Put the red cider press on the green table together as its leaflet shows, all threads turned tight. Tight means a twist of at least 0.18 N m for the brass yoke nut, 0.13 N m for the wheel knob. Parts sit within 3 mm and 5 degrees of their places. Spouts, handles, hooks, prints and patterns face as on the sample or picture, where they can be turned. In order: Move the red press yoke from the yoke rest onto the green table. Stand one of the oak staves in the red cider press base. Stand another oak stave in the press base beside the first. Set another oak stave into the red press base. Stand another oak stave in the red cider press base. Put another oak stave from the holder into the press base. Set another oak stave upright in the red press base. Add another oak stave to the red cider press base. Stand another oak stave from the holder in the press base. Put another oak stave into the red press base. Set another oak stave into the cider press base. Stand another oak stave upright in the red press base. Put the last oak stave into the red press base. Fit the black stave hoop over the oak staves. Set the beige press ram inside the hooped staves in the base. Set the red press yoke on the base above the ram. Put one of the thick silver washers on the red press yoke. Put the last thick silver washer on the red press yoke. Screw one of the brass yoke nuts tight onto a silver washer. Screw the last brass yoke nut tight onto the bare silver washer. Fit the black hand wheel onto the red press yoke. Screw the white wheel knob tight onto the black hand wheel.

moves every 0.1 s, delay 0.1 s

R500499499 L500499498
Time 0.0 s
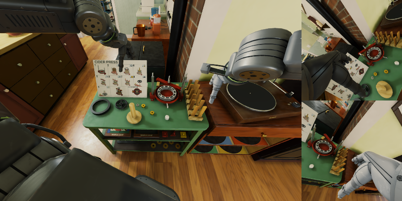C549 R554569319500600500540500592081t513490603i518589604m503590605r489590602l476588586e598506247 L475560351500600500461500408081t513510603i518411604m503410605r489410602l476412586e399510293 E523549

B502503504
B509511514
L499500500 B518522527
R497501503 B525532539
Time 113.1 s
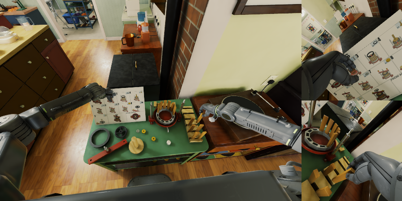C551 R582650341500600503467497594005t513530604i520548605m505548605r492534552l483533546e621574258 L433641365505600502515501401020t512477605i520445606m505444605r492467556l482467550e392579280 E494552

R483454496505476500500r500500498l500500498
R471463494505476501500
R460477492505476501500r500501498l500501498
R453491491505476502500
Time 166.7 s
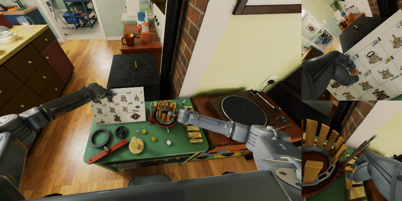C551 R550666345498600506549496587000t512531605i513551606m506537560r492534553l483533548e597597278 L433641365505600502515501401020t512477605i520445606m505444605r492467556l482467550e393579280 E494552

R509509494e502501496
R512500492
R513495492
R513492492
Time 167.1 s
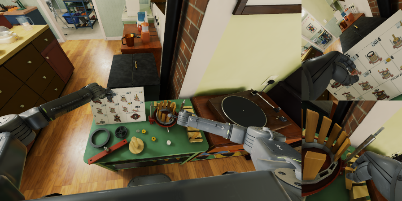C551 R551671344498600506549496587000t512531605i513551606m506537560r492534553l483533548e597598278 L433641365505600502515501401020t512477605i520445606m505444605r492467556l482467550e392579280 E494552

R514492492
R514492492
R514493491
R514494491
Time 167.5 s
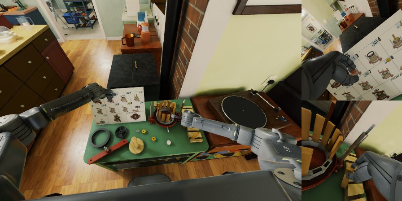C551 R556668341498600506549496587000t512531605i513551606m506537560r492534553l483533548e601596275 L433641365505600502515501401020t512477605i520445606m505444605r492467556l482467550e393579280 E494552

R515495491
R515496491
R515496491
R515497491
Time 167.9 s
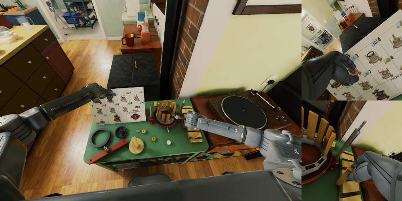C551 R561667339497600506549496587000t512531605i513551606m506537560r492534553l483533548e605593272 L433641365505600502515501401020t512477605i520445606m505444605r492467556l482467550e392579280 E494552

R514498491
R510499493
hold
hold
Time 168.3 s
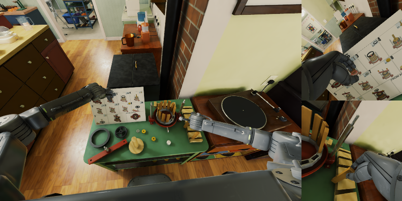C551 R565666336497600506549496587000t512531605i513551606m506537560r492534553l483533548e608591270 L433641365505600502515501401020t512477605i520445606m505444605r492467556l482467550e392579280 E494552

hold
hold
R500486499t501507498i501493498
R499473499500499500500t502511496i502489496m500500498r500500498l500500498
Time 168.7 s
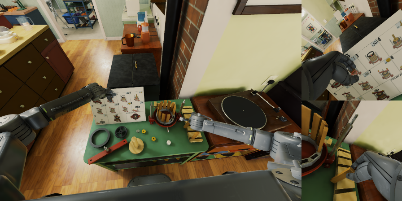C551 R565666336497600506549496587000t512531605i513551606m506537560r492534553l483533548e609590269 L433641365505600502515501401020t512477605i520445606m505444605r492467556l482467550e392579280 E494552

R493468499499493501500t502513495i502487495m500500497
R486472498498486502500r500500498
R479480497496481503500m500500497r500500498l500500498e506485505
R475486498496478503500r500500498
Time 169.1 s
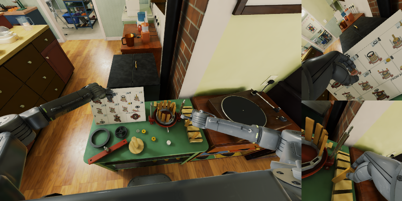C551 R564658336496600505543497590000t513532604i513549605m506537557r492534552l482533547e611586269 L433641365505600502515501401020t512477605i520445606m505444605r492467556l482467550e392579280 E494552

R472490498495477503500m500500498r500500498l500501498
R471491499495477503500m500500498r500500498
R471491501495477502500
R471491505495477502500
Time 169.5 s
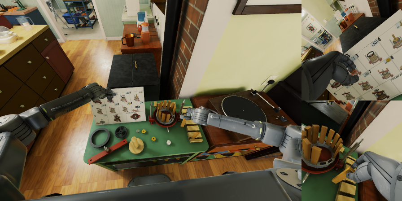C551 R555654335493600498519503598000t513532604i513549605m506537555r492534549l482534544e612583271 L433641365505600502515501401020t512477605i520445606m505444605r492467556l482467550e392579280 E494552

R473492509494477502500t501512496m499501499r499501499l500501499
R475492514494477501500
R477492518494476501500
R480492522495476501500
